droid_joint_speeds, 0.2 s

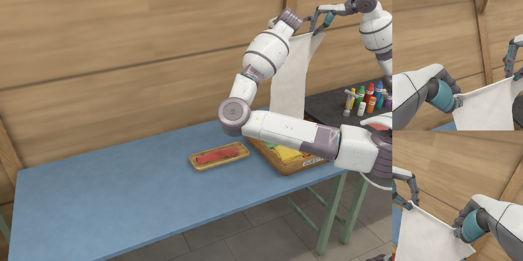R joints 101 26 -27 103 54 -95 38, 761 -73 1454, 28 34 -90, 90 23 37, 0, tips 18 49 153, 31 61 154, 6 63 154. L joints 116 48 -56 110 63 -75 63, 756 125 1439, 36 -38 -85, -93 -1 -38, 0, tips 22 -47 153, 30 -66 155, 7 -60 154. Torso joints 484. Base. Camera -440 1015 1898, 78 -30 -55, -38 -92 -4

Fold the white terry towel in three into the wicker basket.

[0.00, 0.00, 0.00, 0.00, 0.00, 0.00, 0.00, 1.00, 0.000, 0.000, 0.000, 0.000, 0.000, 0.000, 0.000, 0.000, 0.000, 0.00, 0.00, 0.00, 0.00, 0.00, 0.00, 0.00, 1.00, 0.000, 0.000, 0.000, 0.000, 0.000, 0.000, 0.000, 0.000, 0.000, 0.000, 0.000, 0.000, 0.00]
